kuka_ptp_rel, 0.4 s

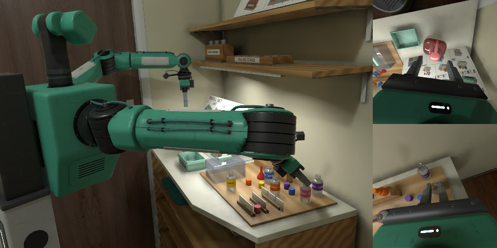R joints 103 75 -122 111 -140 64 -89, 600 -529 887, 54 -40 -74, -59 -81 0, 18. L joints 113 21 -113 68 115 -86 -3, 715 141 1073, 1 0 -100, 71 71 1, 64. Torso joints 594. Base. Camera -316 -936 1347, 67 70 -25, 71 -70 -6

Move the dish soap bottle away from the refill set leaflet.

R: GRIP(12.0)
L: PTP_REL {A1 -0.67, A2 0.72, A3 0.24, A4 0.86, A5 -0.36, A6 1.00, A7 -0.27}
